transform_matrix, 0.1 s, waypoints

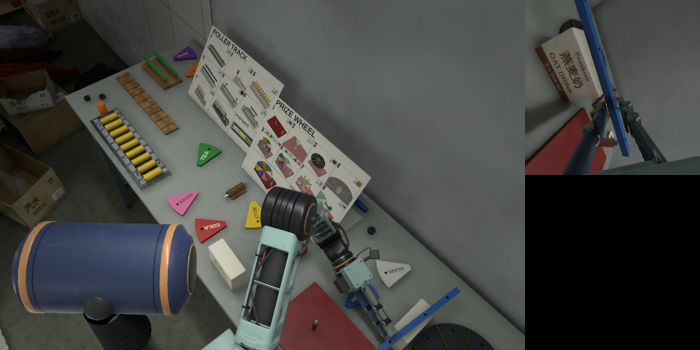R 419 -69 122, -8 -94 -32, -3 -32 95, 26. Base. Camera -43 -126 1223, 37 46 -80, 79 -62 1
matrix: 0.996 -0.034 -0.078 0.419 -0.085 -0.322 -0.943 -0.069 0.007 0.946 -0.324 0.122; gripper: 0.026
base: 0.000 0.000 0.000

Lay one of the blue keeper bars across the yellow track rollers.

matrix: 0.996 -0.046 -0.073 0.419 -0.086 -0.477 -0.875 -0.071 0.005 0.878 -0.479 0.129
base: 0.000 0.001 0.000
